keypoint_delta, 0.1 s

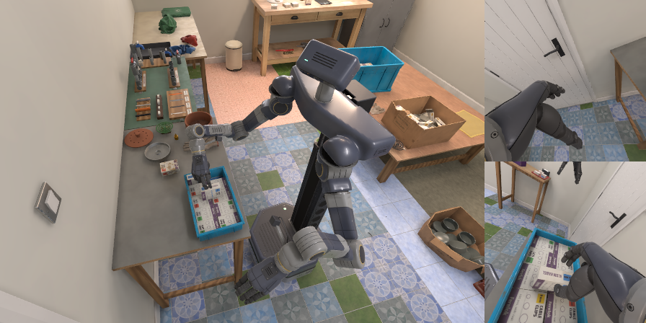R -143 923 708, 18 98 -12, 5 -13 -99, 48, tips 15 15 124, 24 78 125, 7 78 126, -10 40 66, -22 39 59. L 47 805 247, -15 98 11, 85 7 53, 96, tips 15 12 123, 21 -106 124, 4 -106 125, -13 -107 122, -28 -104 102. Base. Camera 1070, 1 74 67, 100 -1 0

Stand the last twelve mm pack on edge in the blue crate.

R511500490470500520489507512t500500500i500501500m500500500r500500500l500500500 L500500500500500500500500500 B500500500
